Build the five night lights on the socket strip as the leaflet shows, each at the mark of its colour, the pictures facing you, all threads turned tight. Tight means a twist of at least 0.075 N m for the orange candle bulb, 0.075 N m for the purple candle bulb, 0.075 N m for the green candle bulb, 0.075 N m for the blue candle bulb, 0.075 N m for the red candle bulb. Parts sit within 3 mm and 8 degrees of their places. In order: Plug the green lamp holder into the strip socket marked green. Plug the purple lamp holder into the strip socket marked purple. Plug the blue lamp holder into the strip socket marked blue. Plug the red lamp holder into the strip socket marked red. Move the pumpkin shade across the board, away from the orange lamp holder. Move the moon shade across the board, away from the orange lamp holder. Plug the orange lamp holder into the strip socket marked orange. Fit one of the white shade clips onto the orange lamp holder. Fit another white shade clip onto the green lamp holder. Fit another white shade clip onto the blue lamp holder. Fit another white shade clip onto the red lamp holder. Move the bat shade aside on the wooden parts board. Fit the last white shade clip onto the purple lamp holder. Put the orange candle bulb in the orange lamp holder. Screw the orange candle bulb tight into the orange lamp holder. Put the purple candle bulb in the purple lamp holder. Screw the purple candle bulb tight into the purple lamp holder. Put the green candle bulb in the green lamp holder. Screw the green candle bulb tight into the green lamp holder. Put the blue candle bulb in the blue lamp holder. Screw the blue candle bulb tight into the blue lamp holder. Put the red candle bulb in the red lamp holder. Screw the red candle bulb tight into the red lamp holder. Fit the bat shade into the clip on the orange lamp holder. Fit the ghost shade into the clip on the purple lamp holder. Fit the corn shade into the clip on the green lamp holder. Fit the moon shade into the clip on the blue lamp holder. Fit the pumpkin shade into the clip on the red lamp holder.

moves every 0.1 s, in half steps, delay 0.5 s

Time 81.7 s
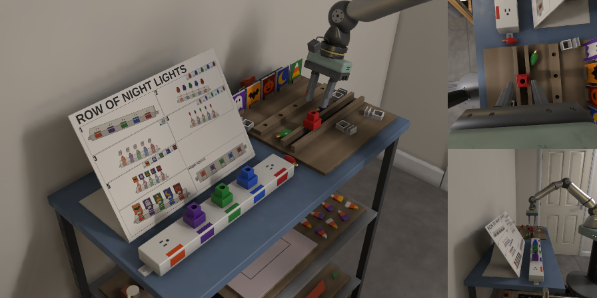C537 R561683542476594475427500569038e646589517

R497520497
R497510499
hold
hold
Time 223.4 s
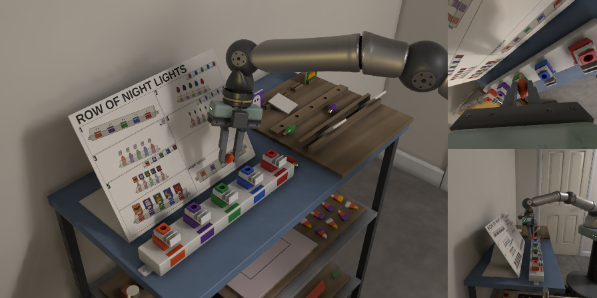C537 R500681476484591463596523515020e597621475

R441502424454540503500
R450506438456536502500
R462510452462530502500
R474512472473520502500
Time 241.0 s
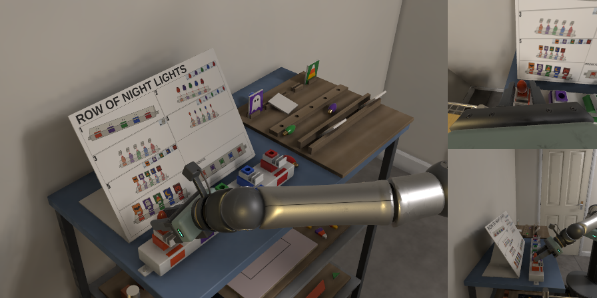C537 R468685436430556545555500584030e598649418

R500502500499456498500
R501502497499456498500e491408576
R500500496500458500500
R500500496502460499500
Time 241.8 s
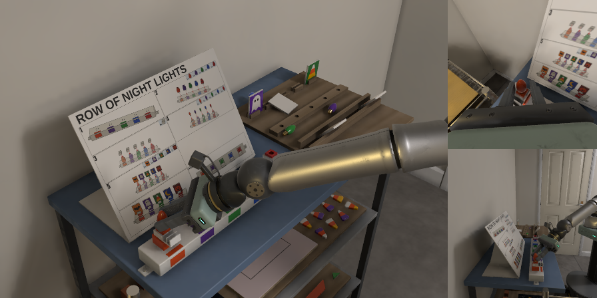C537 R467685435418556508509500600030e601625422

R500498494498424501500
R500500504498432501500
R504502505500452500487
R505504502499474498500
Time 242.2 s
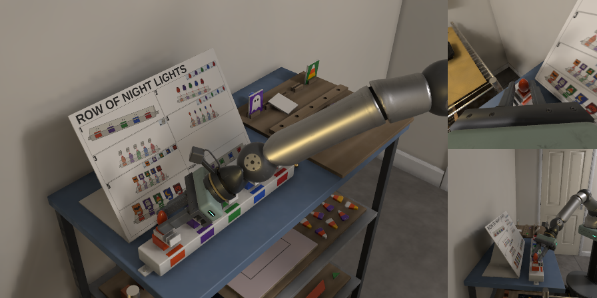C537 R467685434419556484480499598030e598616448

hold
hold
hold
hold
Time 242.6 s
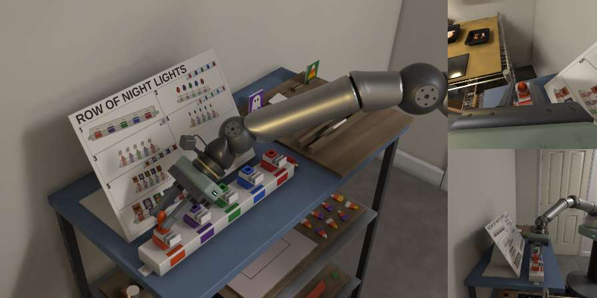C537 R467684433435556449438499578030e594627466

R499504503500510500500
R499506503500520500500
R499506503502536499500
R499506503502550499500
R500508504501558497500
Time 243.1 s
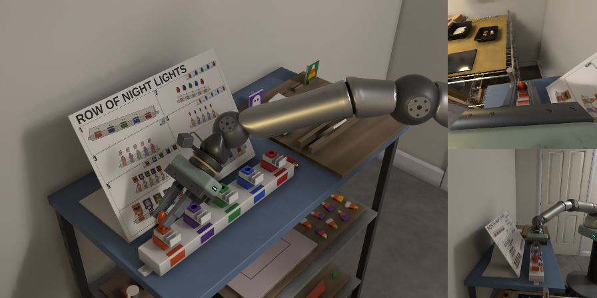C537 R468684434439556444432500574020e592633467

R500510504499560498500
R501510504500552500500
R502512506499542498500
R502512506501538497500
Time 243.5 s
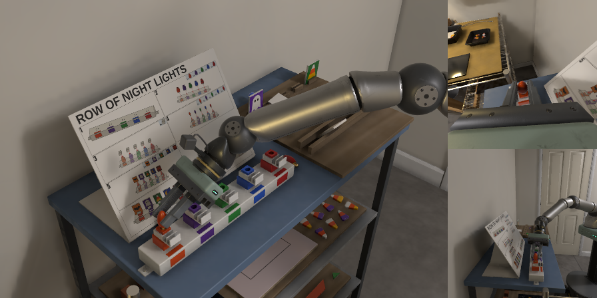C537 R467684434431556454445500583020e594625466

R502512506501538497500e516548369
R502510506499538498500e513568384
R502510506499538498500e514580402
R500508504501540497500e509592428
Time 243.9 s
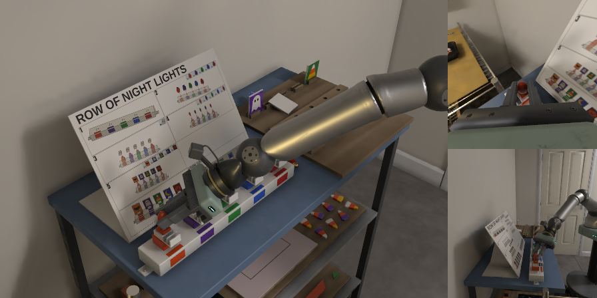C537 R467684435418555486483500599020e598615449

R500508504501546497500
R501506504500550500500
R503506501500542500500
R501508502502528499509
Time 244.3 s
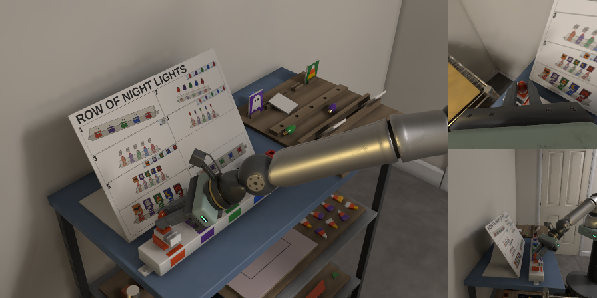C537 R467684435417555509511500599020e601624423

R500508500502514499500
R500506500
hold
R500498500498498501500
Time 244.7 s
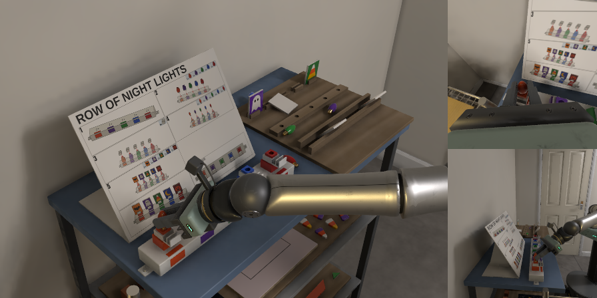C537 R467684436425556535543500590020e602644413

R497500499498486501500
R499498498500470500500
R501498497500462500500
R499502498500460500500
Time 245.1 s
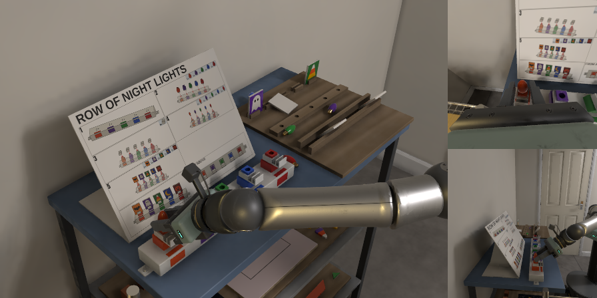C537 R468685436431556546555499584029e598650418

R500504500500458500500
R501502497501456497500e491404572
R500500496501458497500
R498500494500460500500e484436618
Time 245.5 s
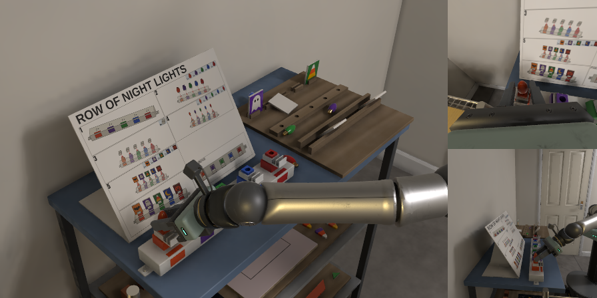C537 R467685436426556537545500590029e601645413

R499498496500460500500
R500496496500460500500e485478622
R499494496498460501500
R499498496497446499500e483524601
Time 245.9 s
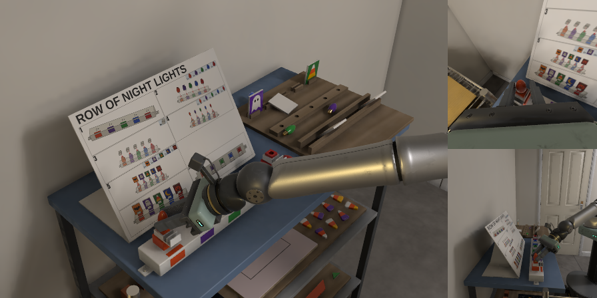C537 R467686436418556512515500599029e601626421

R499498498499426498500
R501500502500428500500
R503504503498448501488
R505504502498470501500
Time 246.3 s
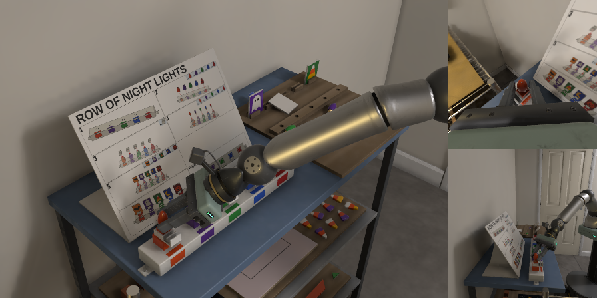C537 R467686435418556488485499599029e598616446

hold
hold
R501504502501500497500
R501504502501506497500
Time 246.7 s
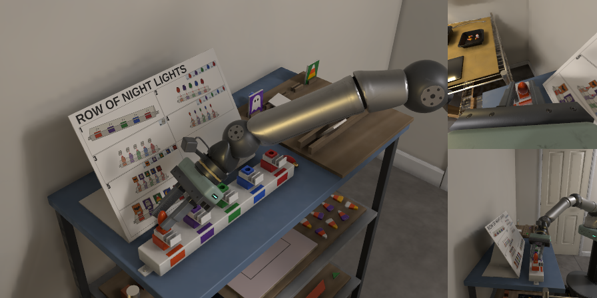C537 R467684434432556453443499582029e594626463

R501504502499516498500
R499504503500532500500
R499504503500548500500
R501506504499556498500
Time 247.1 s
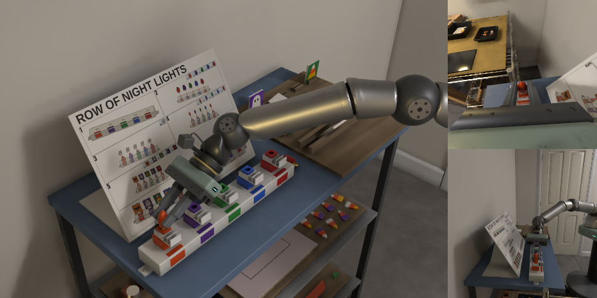C537 R468685434438555444432499574020e592633466

R501506504501560497500
R501508504501554497500
R501508504499544498500
R502510506499540498500
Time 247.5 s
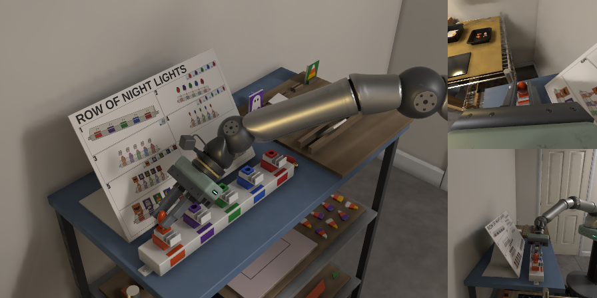C537 R467685434432556452442500582020e594626464

R502510506501538497500e516540376
R501508504501536497500
R501508504500538500500
R501506504500538500500e512588420
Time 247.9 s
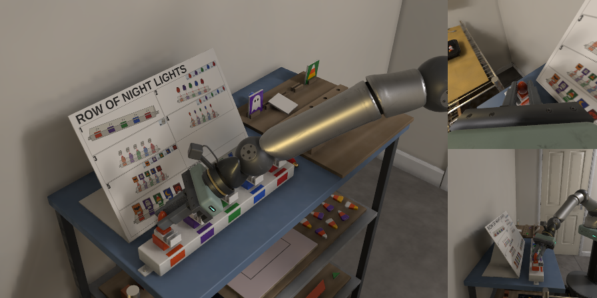C537 R467685435418556484481499598020e598616449

R501506504501544497500
R501504504501550497500
R502504499502544499500
R502504499501532502510
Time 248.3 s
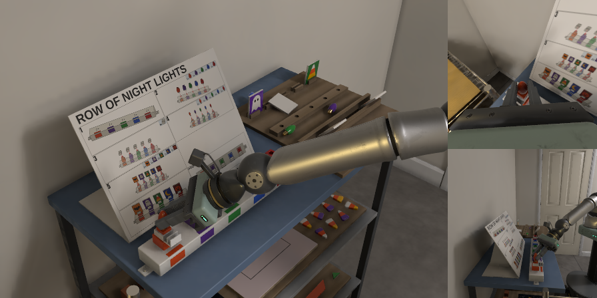C537 R467685435417556507509500600020e601623424

R502506499501518502500
hold
hold
hold
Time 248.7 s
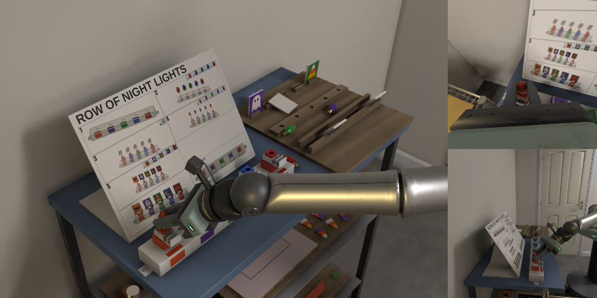C537 R467685436423556530536500593020e602644413

R497496499499484498500
R497496499499470498500
R499498498498462501500
R499502498500458500500
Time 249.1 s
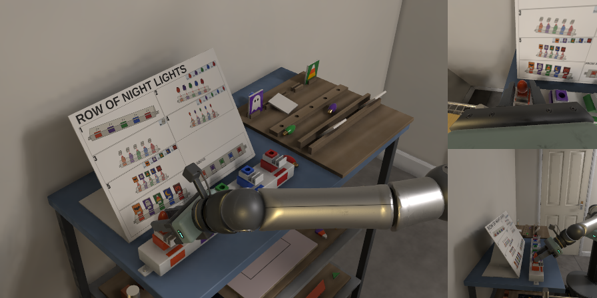C537 R468685436430556545555500584030e599651418

R500502500500458500500
R501502497500458500500
R500502496500458500500e486412596
R500500494500458500500
